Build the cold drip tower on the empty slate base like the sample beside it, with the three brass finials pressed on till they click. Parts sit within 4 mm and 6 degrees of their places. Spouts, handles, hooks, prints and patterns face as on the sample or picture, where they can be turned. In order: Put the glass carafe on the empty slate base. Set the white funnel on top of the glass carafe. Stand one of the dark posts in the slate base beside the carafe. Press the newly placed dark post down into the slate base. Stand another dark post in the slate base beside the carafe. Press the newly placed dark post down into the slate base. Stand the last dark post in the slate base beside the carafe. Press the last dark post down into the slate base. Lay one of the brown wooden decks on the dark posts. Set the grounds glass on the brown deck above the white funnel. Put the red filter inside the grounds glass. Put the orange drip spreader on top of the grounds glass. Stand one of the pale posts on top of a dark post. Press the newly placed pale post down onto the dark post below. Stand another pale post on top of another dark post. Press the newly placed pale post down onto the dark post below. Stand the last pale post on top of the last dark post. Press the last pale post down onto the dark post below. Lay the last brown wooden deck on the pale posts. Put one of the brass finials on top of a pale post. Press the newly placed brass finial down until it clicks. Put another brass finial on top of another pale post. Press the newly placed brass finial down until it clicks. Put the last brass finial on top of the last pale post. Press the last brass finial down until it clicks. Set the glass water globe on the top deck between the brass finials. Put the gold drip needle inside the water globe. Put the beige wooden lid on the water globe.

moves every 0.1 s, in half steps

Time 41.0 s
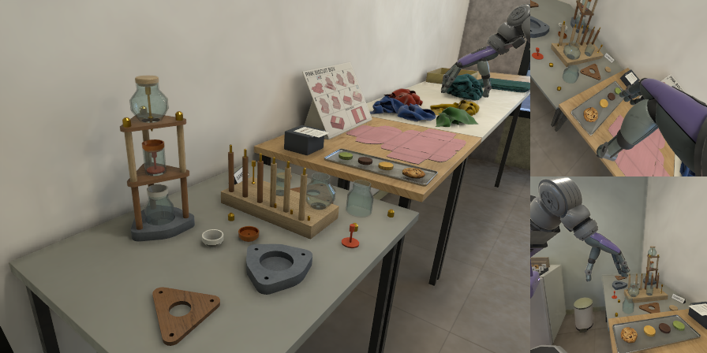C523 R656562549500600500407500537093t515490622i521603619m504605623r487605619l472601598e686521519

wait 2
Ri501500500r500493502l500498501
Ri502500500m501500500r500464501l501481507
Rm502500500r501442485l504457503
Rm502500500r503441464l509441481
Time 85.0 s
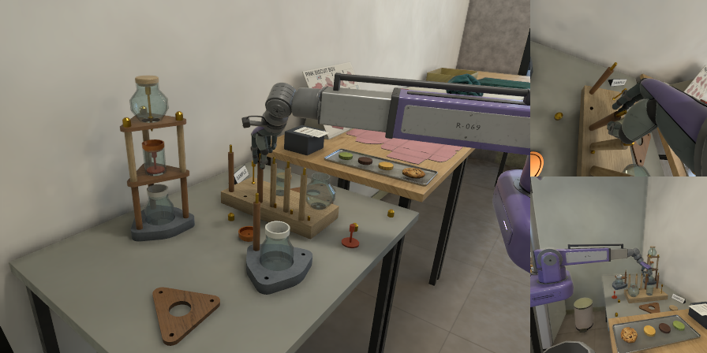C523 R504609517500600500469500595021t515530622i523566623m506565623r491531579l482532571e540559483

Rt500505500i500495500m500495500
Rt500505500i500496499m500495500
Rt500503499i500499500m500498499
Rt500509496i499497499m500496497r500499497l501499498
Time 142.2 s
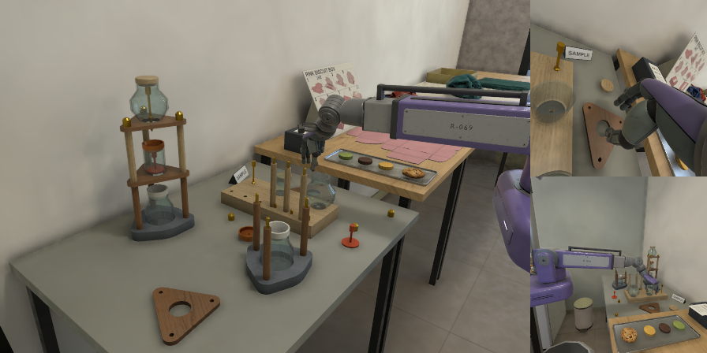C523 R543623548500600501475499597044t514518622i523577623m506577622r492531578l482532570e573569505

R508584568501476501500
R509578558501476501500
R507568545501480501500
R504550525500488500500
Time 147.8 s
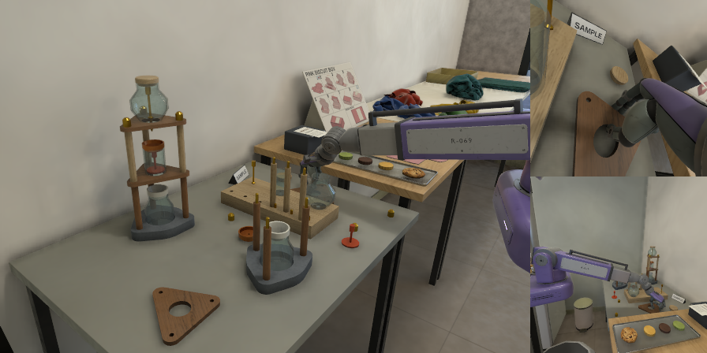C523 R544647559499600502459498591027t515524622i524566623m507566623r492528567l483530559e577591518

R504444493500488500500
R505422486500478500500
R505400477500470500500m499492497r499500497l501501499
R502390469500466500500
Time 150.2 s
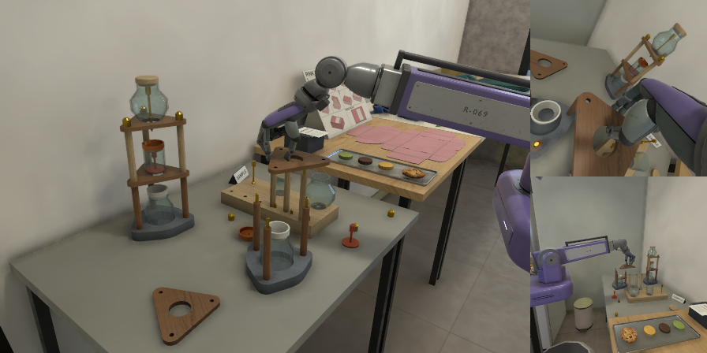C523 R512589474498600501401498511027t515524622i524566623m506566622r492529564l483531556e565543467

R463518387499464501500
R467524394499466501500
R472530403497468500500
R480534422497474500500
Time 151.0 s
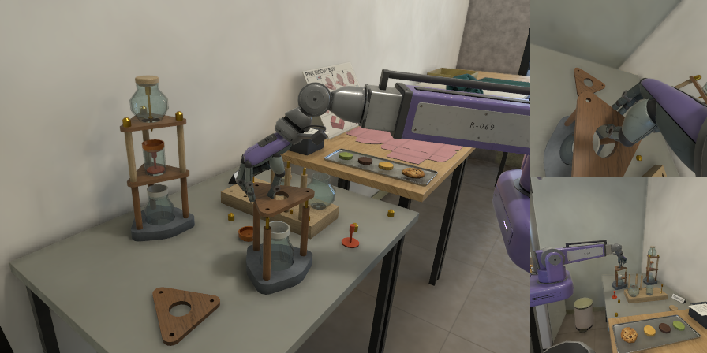C523 R503600445498600500402498479027t515524622i523566623m506566622r492529564l483531556e556552452

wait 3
R501498501
hold
R501502501500500497500
R501504501501500496500
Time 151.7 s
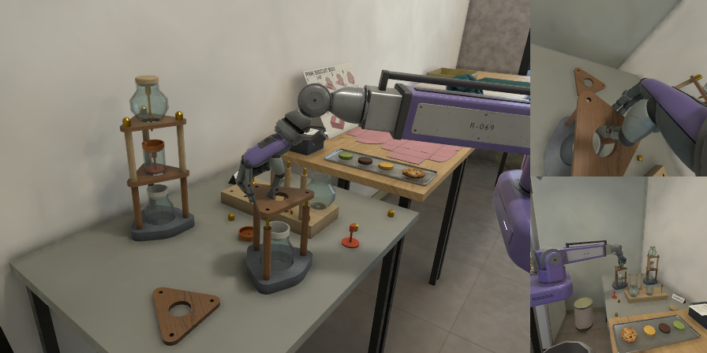C523 R503600445499600500402499479027t515524622i523566622m506566622r492529564l483531556e555552452

R502506504501500496500
R502506504503500497500
R500508503503500497500
R500510500
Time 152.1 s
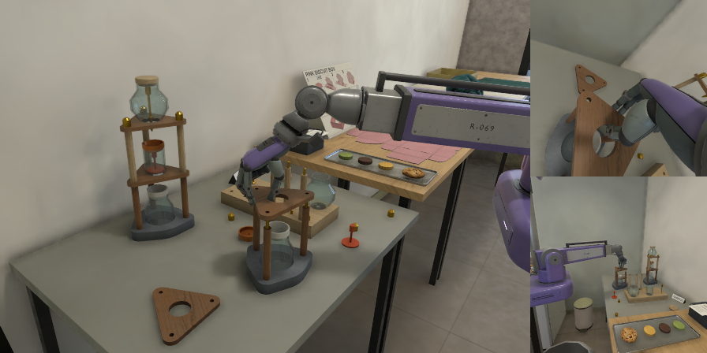C523 R503602446501600502402502479027t515524622i523566622m506566622r492529564l483531556e554553451

R501508499
hold
R504500501
R504500504
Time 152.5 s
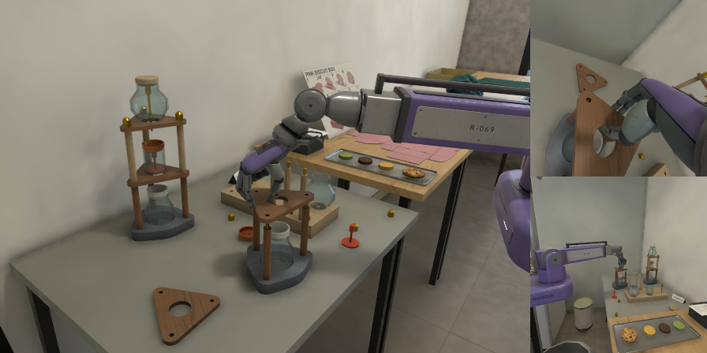C523 R503603445502600502402502479027t515524622i523566623m506566623r492529564l483531556e554554451

hold
R501500501
hold
hold
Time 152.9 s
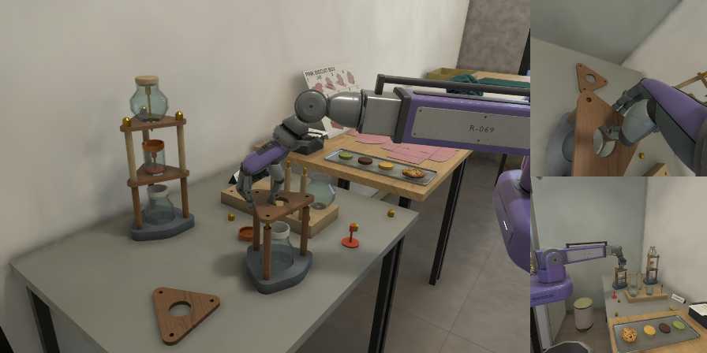C523 R504604446502600502402502479027t515524622i523566623m506566623r492529564l483531556e554554451

hold
hold
hold
R503498503
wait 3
R503502503
R503508503
R503514503
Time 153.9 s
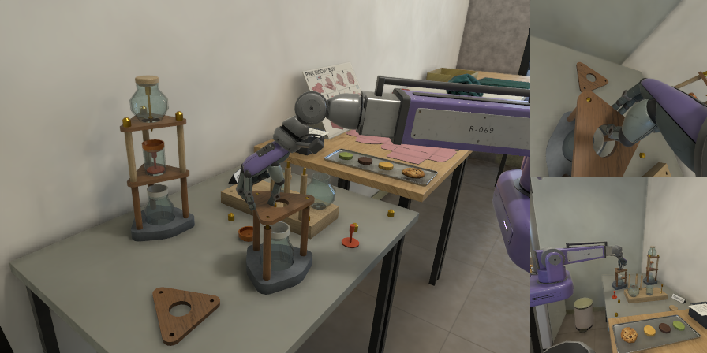C523 R504605446502600502402502479027t515524622i523566623m506566623r492529564l483531556e554555451

R501516501
R501514501
R503512503t500510497i499495499m500495498r500500499
R503508503t500504499i500498499m500498499r500500499
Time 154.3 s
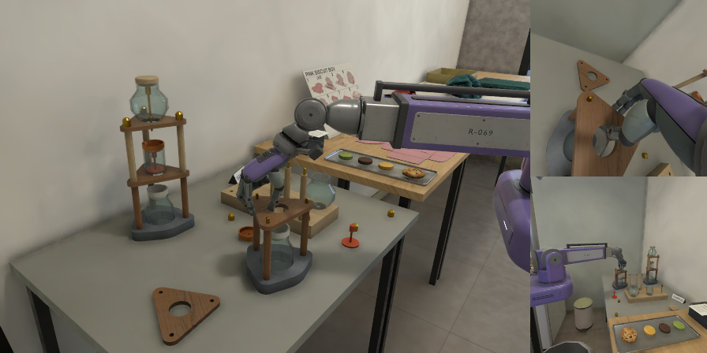C523 R504608446502600502402502479028t515524622i523566623m506566623r492529564l483531556e554558452

Rt500499500i500501500m500501500r499500500l499500500
Rr499500500l499500500
Ri500501500m500501500r500500499l501500500
Rt500499500i500501500m500501500r501500500l501500500
Rt500497500i500503500m500503500
Rt500494499i500507500m500508500r500500503l500500502
Rt500493499i500510500m500511500r500499506l500500508
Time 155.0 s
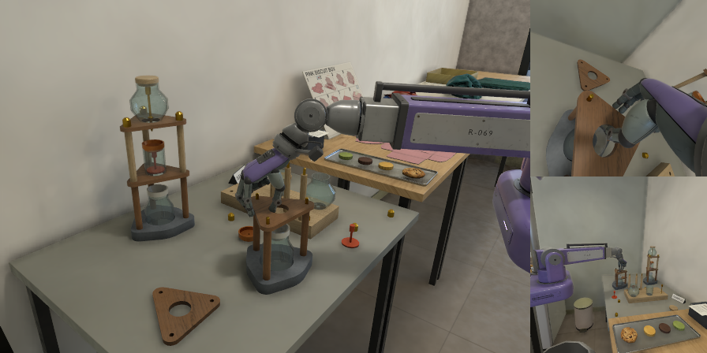C523 R504609446502600502402502479037t515519622i524571623m506571623r492529564l482531557e554558452

Rt500496500r499501509l500500510
Rl500501509
Ri500502500
Rr500501503l500501504
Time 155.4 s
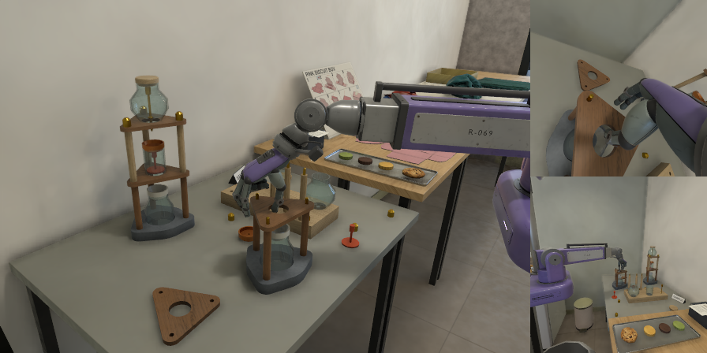C523 R504609446502600502402502479049t515515622i524579623m506579623r492530574l482532567e554558452

Rr500501503l500501504
Rl500501502
Rr500501502l500501502
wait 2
R501486501
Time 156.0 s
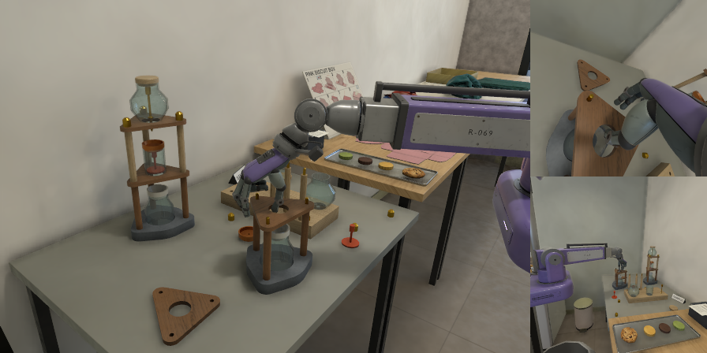C523 R504608446502600502402502479049t515515622i524579623m506579623r492531578l481533570e554558452

R501472501t500498500i500502500m500502500
R503458506t500495500i500506500m500506500
R502452513t500492500i500507500m500509500
R506452532t500491500i500508500m500509500
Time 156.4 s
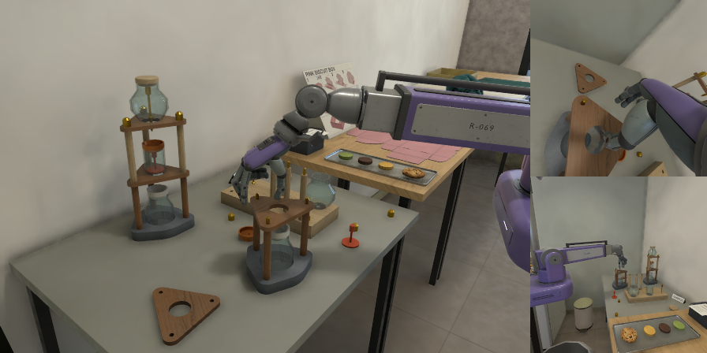C523 R504600447502600502402502479062t515509622i524586623m506587623r492531578l481533570e554553452

R506456555500498500500i500507500m500506500
R507460580i500504500
R507462599499498501500
R507468610499498501500
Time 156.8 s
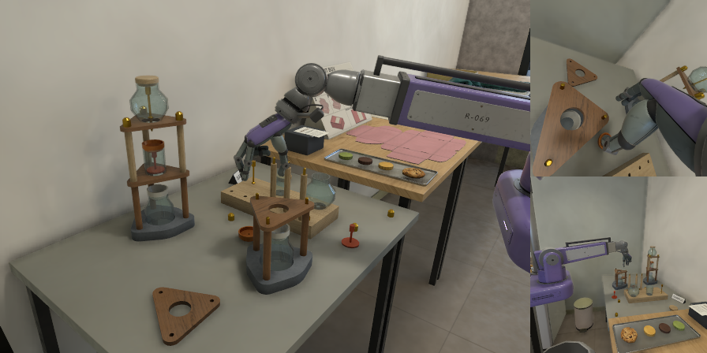C523 R505593464501600501402501478071t515505622i524591623m506591623r492531578l482533570e555546464

R509476614
R510482616
R512488614
R512496614500498500500
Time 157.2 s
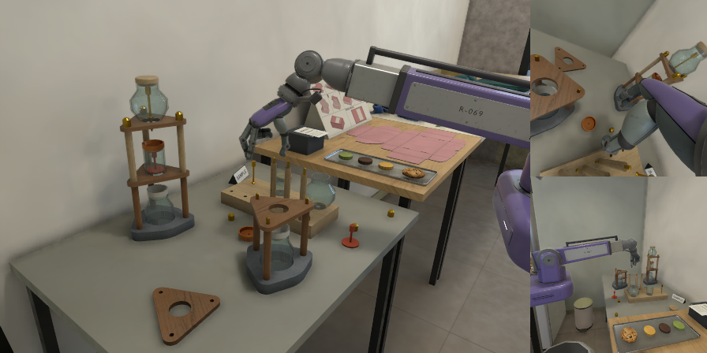C523 R507590487501600501403501477071t515505622i524591623m506591623r492531578l482533570e556543484

R514504614
R517514614
R519522610500500500500
R521528601
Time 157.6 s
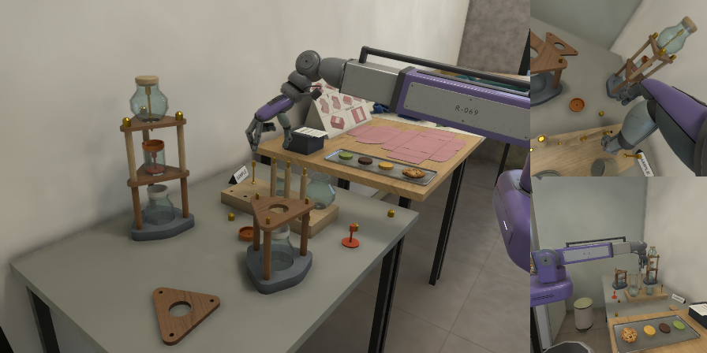C523 R510593509501600500403501476071t515505622i524591623m506591623r492531578l482533570e557545503

R522534591500498500500
R521534571
R519534559501496501500
R523544554500494500500
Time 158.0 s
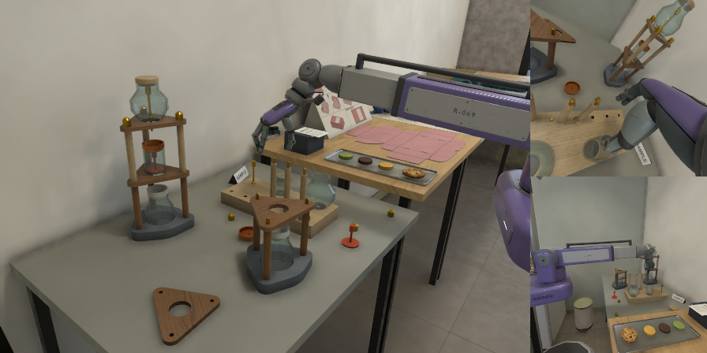C523 R514600523500600500403500474071t515505622i524591623m506591623r492531578l482533570e560551517

R528556558500494500500
R529562554500494500500
R526558543500494500500
R518546525500494500500
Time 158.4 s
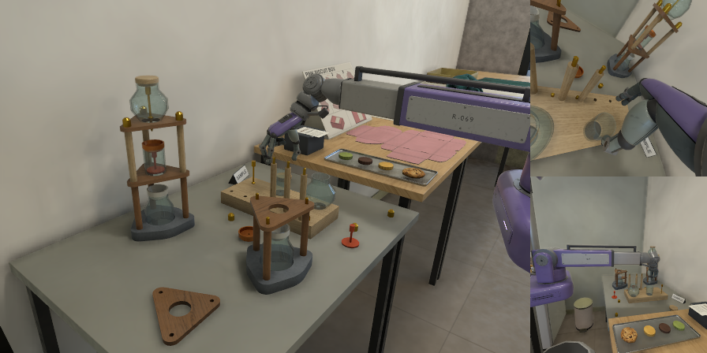C523 R520613533500600499405500470071t515505622i524591623m506591623r492531578l482533570e563561528

R510532509
R504516501
hold
hold
hold
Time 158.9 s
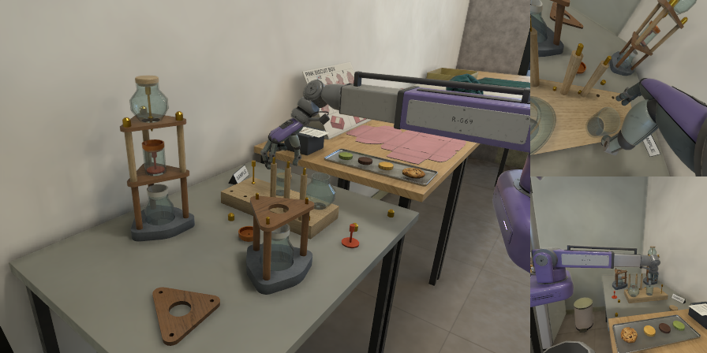C523 R520616533500600500405500469071t515505622i524591623m506591623r492531578l482533570e564565529

hold
R501498501
R501500501
R501506501501500501500
R503516500
R503526500
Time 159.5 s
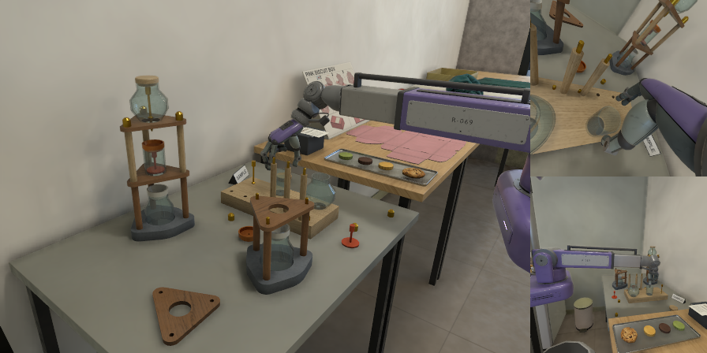C523 R520618534500600500405500469071t515505622i524591623m506591623r492531578l482533570e564566529

R500532500
R500528500
R501522499
R503512500
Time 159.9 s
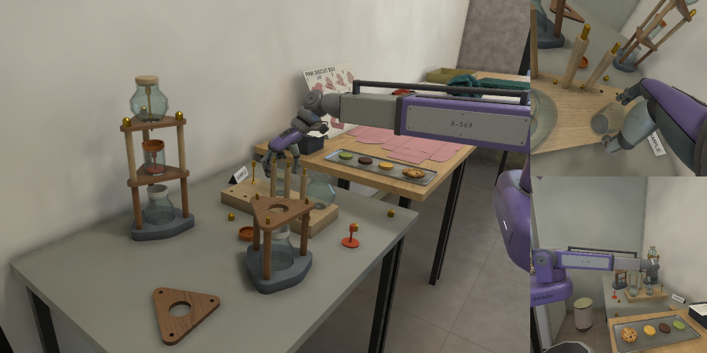C523 R520624534500600500405500469071t515505622i524591623m506591623r492531578l482533570e564571529

hold
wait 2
Rt500503500i500497500m500496500
Rt500505500i500495500m500495500
Ri500494500m500495500
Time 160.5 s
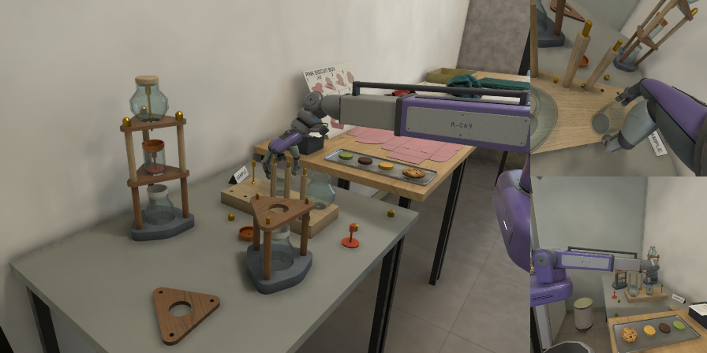C523 R520624534500600500405500469066t515507622i524588623m506588623r492531578l482533570e564572529

Rt500503500i500493500m500495500
Rt500502500i500492500m500495500
Rt500502500i500493500m500495500
Rt500503500i500499500m500495500
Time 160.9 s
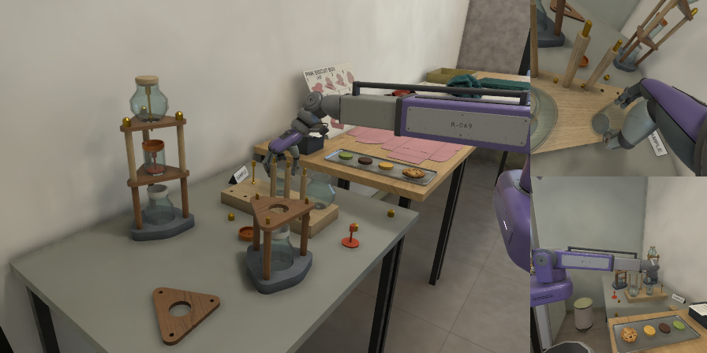C523 R520624534500600500405500469055t515511622i524579623m506582623r492531578l482533570e564572529

Rt500503500m500495500
Rt500504500m500495500
Rt500501500i500499500m500499500
Rt500506499i500495500m500497499r500500498l501499499
Rt501512498i499493500m500494498r500499496l501499497
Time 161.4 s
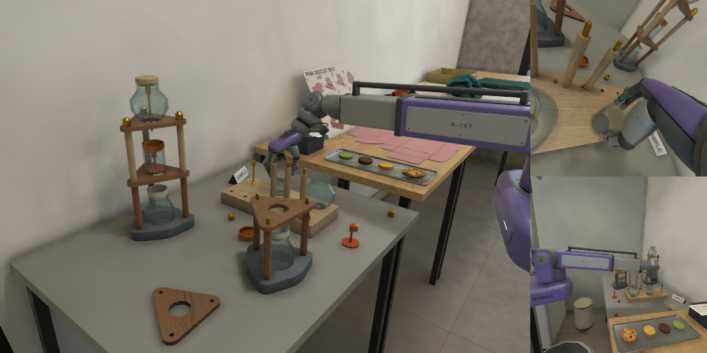C523 R520624534500600500405500469050t515514622i524578623m506579623r492531577l482532569e564572529

Rt501515497i499492499m500491498r500499496l502499496
Ri499492500r500499496l502499496
Rt500515497i500491499m500491498r500499496l502500496
Rr500499496l501499496
R501490499i499491499r500499496l501499496
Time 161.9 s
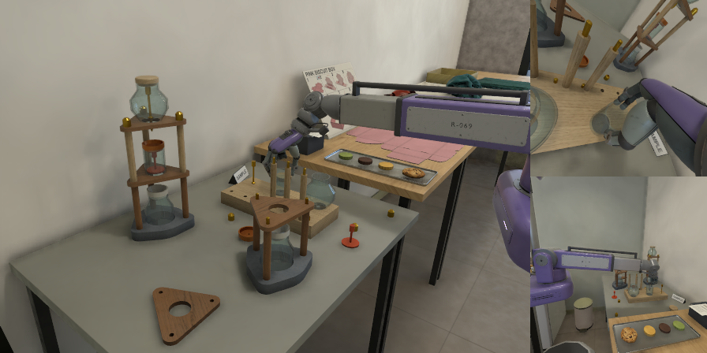C523 R520624534500600500405500469049t515515622i524578623m507579623r492530572l483531563e564572529

R500478500m499490498r500499496l501499496
R503458497r500499496
R507436490r500499496l500500498
R513416480r500499496l500501498
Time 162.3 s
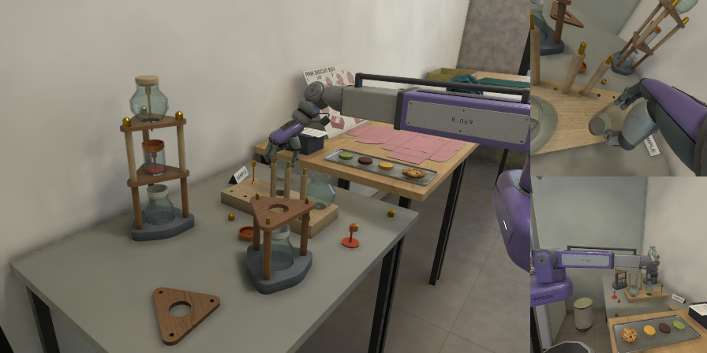C523 R521615533500600500405500469049t515515622i524578623m506578623r492528568l484530559e565566528

R516398471500498500500
R517390464500496500500
R518386460500496500500m500491498r500500497l500500499
R517390455500496500500
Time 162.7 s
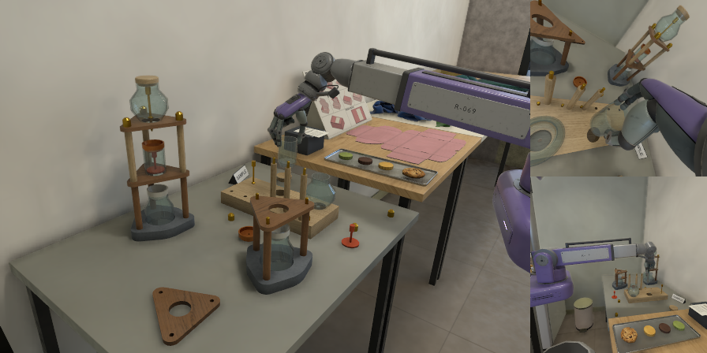C523 R524593525500600501406500467049t515515622i524578623m506578623r492528565l483531557e568548522

R514398453
R508414450499498499500
R505436453499496499500
R499454442
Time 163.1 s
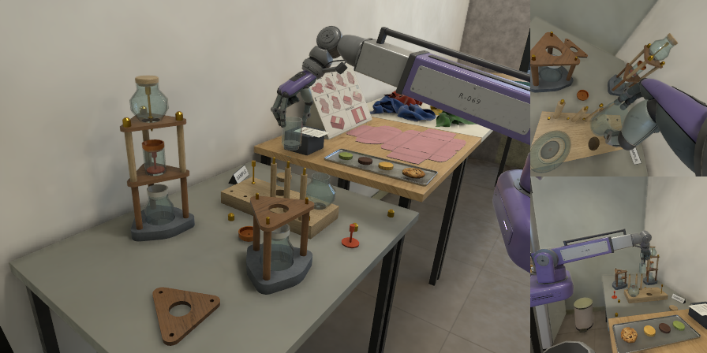C523 R525577515500600501406501465049t515515622i524578623m506578623r492528564l483531556e569534514

R494462424499494501500
R488472401499492501500
R486484389499488499500
R482494380499488499500
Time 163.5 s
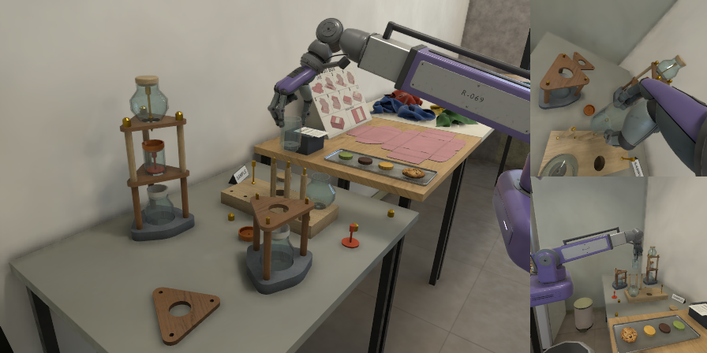C523 R522573496501600501409501459049t515515622i524578623m506578623r492528564l483531556e567529499

R481504382499486501500
R481510379499486501500
R481516382499486501500
R483522383497484500500
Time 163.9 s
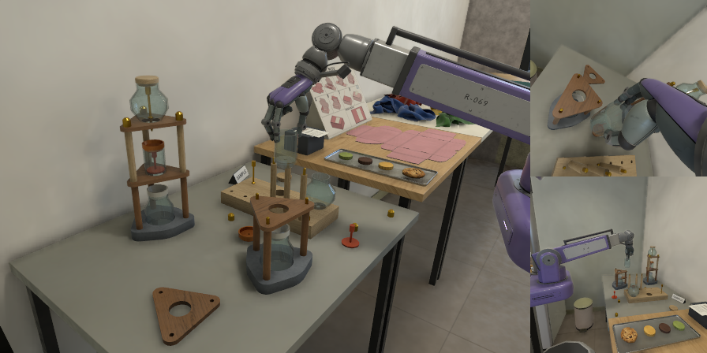C523 R518575472500600501413501451049t515515622i524578623m506578623r492528564l483531556e563531481

R481532385497482500500
R482538396499482501500
R485544413500482500500
R490544437499486501500
